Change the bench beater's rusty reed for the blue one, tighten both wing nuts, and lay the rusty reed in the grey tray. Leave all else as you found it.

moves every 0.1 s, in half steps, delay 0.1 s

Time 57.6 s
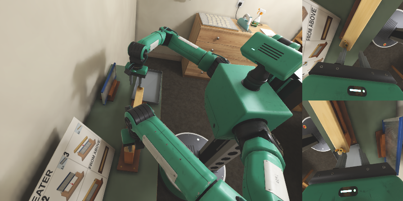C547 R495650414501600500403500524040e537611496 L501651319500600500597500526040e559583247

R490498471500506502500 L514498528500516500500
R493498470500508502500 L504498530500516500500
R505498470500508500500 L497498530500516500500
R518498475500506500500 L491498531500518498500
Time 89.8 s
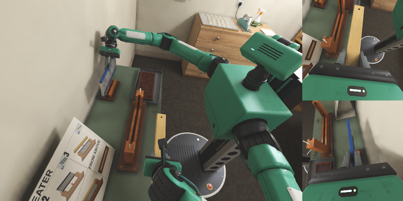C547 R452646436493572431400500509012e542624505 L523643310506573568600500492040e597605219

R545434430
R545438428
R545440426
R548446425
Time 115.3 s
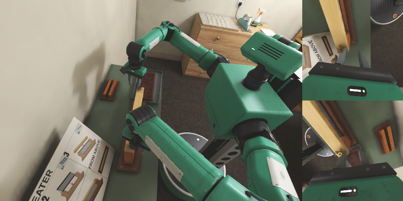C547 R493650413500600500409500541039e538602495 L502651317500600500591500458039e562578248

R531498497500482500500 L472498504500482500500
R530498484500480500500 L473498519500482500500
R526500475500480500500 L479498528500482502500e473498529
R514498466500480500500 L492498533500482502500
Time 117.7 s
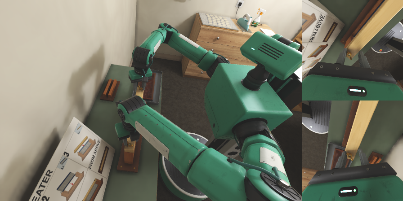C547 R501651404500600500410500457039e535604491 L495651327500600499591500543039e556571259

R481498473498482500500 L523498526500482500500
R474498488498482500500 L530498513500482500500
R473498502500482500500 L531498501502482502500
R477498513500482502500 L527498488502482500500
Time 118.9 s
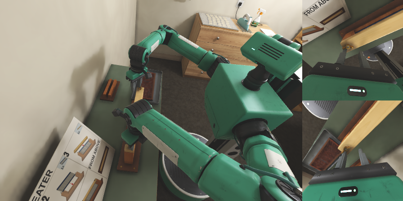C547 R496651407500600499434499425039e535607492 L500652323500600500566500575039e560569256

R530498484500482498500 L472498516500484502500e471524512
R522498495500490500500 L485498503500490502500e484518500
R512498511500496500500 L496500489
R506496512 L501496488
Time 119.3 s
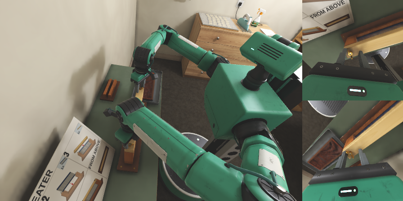C547 R502651406499600500443500418039e535607493 L494652324500600499557500582039e555573258

hold
hold
R502500500500500500461 L502500500500500500461
hold
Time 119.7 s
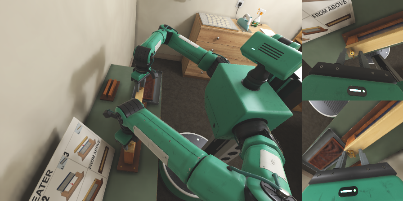C547 R502651407500600500444500417039e536607494 L494652323500600500557500582039e556573257

hold
L504498501
hold
hold
R498498498498542500500e500494498 L504498501500540500500
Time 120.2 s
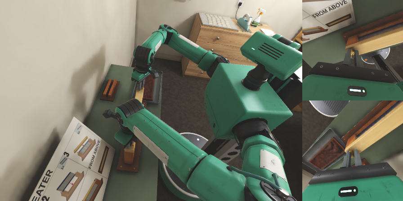C547 R502651408500600501444501417012e536607494 L494652323500600499557500582012e556573257

R498498498498582500500 L504498501500580500500
R498498498500596500500 L504498501500594500500
R498498498500598502500e502484498 L502498498500596500500e491528488
R498498498500600502500 L500498498500596500500
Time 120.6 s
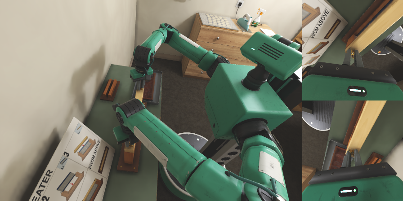C547 R502651408501600500412501452012e536605494 L494652323500600499588501548012e555576255

R498498498500600502500 L500498498500596500500
R498498498500598500500 L498498498500596500500e492524492
R498498498500598500500 L498498498500596500500
R498498498500598500500e503480497 L497496497502594500500e492526492
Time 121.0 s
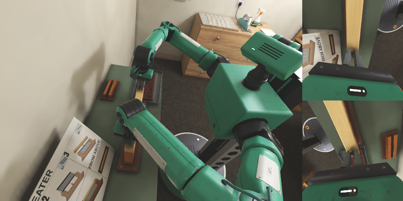C547 R502651408500600500403501523012e537602494 L495652323500600500597500477012e554581253

R498498498500598500500 L497498497502594500500e494510499
R499496496500600500500 L495496497500596502500
R499496496500600500500 L494498499500596502500
R499496496500600500500 L494496499502596502500
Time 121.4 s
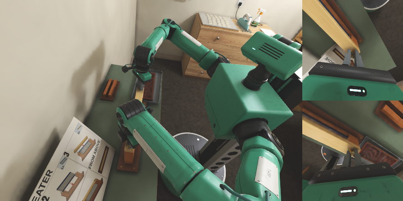C547 R502651408500600500451500587012e538598494 L495652323501600500551499414012e553584252

R499496496500592500500 L494498501502590502500e501490506
R499496496500560500500 L494498501502558502500
hold
L493496503
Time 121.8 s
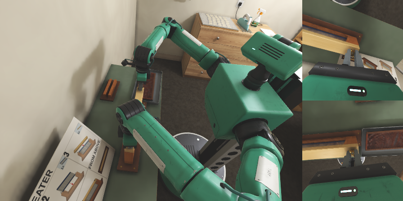C547 R502651408500600500499500600012e539596493 L495652322502600499503499400013e553583252

hold
R498496498500504502527 L493496503503502505527
R500498498
R502500498500500500500 L495494503
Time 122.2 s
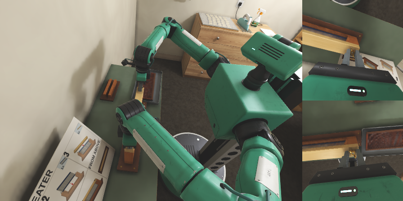C547 R502651408500600501501499600035e539596493 L494652323501600500503500400027e553583252

R504498501
R504492501 L504492501
R502482500500502500500 L504484501
R500470500498504500500 L502474500
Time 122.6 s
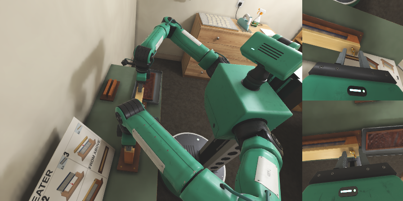C547 R502650408500600501500499600039e539596493 L494651323500600500502500400040e554583252

R502452500497502503500e509476498 L502456498500500502500
R507440504498502508531 L505440495500500508531
R514440509496500518500 L511440486502500519500
R519450515494500527500 L513450478502500529500
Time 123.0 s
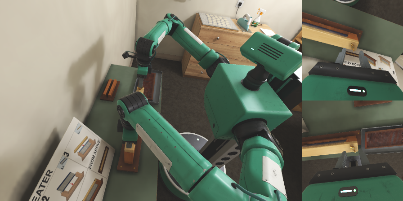C547 R502640408496600499502501600052e541591494 L494641322495600501502501400054e556580251

R520460519491500533500 L512460474501500533500
R520468521491500533500 L512468474503500533500
R520470521492500533500 L512470474502500535500
R519470517492500533500 L512470474502500535500e549518458
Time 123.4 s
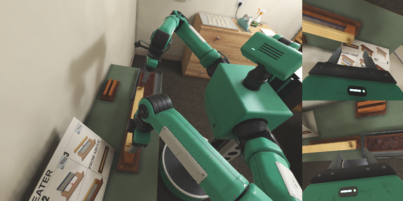C547 R506633412475597493501508600070e550589503 L496633317474597502501503400071e568578243

R517476514492500527500 L511474478502500529500
R514482511494500519500 L508482483501500521500
R506490508497500512500 L504490493
hold
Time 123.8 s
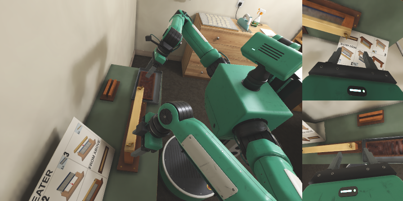C547 R509627415456589487499513599070e558590511 L498628313454589503500504400071e578581235

L502500500500500500500
hold
hold
hold
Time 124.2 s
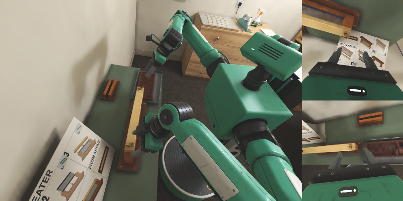C547 R509627415454588487498513599070e558590512 L498628312453588503500504400071e578581235

hold
hold
hold
hold
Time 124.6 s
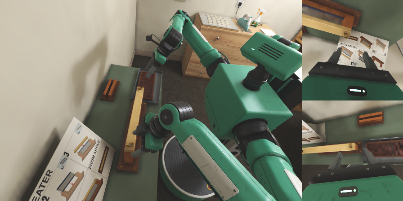C547 R509627415455588487498513599070e558590512 L498628312453588503500504400071e578581235

hold
hold
hold
hold
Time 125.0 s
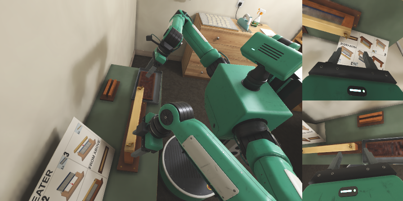C547 R509627415455588487498513599070e558590512 L499628312453588503500504400071e578581235

done
